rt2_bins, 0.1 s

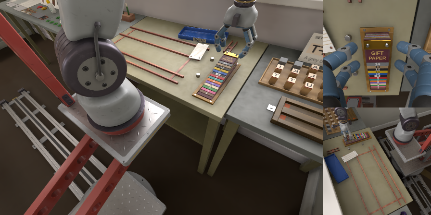R 735 -174 868, 0 0 -100, 0 -100 0, 65, tips 19 -40 147, 18 41 147, -18 40 147, -18 -41 147. Base. Camera 174 -321 1225, 43 44 -78, 60 -79 -11

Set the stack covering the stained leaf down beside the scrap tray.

0 128 128 124 128 128 128 124 128 128 128 128 128 128 128 128 128 128 128 128 128 128 128
